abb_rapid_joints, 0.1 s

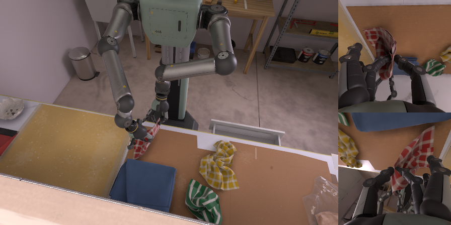R joints 91 1 -123 45 -55 44 -123, 640 3 1021, -17 34 -92, -6 -94 -33, 0, tips 0 -9 146, 23 77 145, 0 8 148, -23 77 146. L joints 90 16 -110 109 -70 -28 86, 513 29 1013, 37 -4 -93, 9 100 0, 0, tips 0 6 144, 23 -77 145, 0 -11 147, -23 -84 143. Torso joints 895. Base. Camera 1156 227 1979, -59 -13 -79, -22 98 1
T_ROB_R: MoveAbsJ [91.1,0.6,-122.6,44.8,-55.2,43.6,-123.0], vmax, fine, tool0;
T_ROB_R: g_MoveTo 0.0;
T_ROB_R: Set_thumb [0.0,-9.3,146.1];
T_ROB_R: Set_index [23.0,77.4,145.1];
T_ROB_R: Set_middle [0.0,8.1,148.3];
T_ROB_R: Set_ring [-23.0,77.4,145.5];
T_ROB_L: MoveAbsJ [90.4,16.5,-109.6,108.6,-69.5,-27.8,85.7], vmax, fine, tool0;
T_ROB_L: g_MoveTo 0.0;
T_ROB_L: Set_thumb [0.0,6.4,144.4];
T_ROB_L: Set_index [23.0,-77.5,145.4];
T_ROB_L: Set_middle [0.0,-11.1,147.0];
T_ROB_L: Set_ring [-23.0,-84.0,143.1];
Set_torso [894.6];
Set_base [0.0,0.0,0.0];

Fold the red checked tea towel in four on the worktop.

T_ROB_R: MoveAbsJ [92.5,3.0,-120.1,48.3,-56.2,41.7,-121.4], vmax, fine, tool0;
T_ROB_R: Set_thumb [0.0,17.4,130.4];
T_ROB_R: Set_index [23.0,77.8,145.6];
T_ROB_R: Set_middle [0.0,-31.6,121.5];
T_ROB_R: Set_ring [-23.0,78.0,145.1];
T_ROB_L: MoveAbsJ [92.0,17.2,-108.3,110.4,-71.0,-26.3,86.0], vmax, fine, tool0;
T_ROB_L: Set_thumb [0.0,-15.6,131.2];
T_ROB_L: Set_index [23.0,-77.3,145.5];
T_ROB_L: Set_middle [0.0,26.6,123.4];
T_ROB_L: Set_ring [-23.0,-88.9,139.7];
Set_base [-0.2,0.0,0.0];
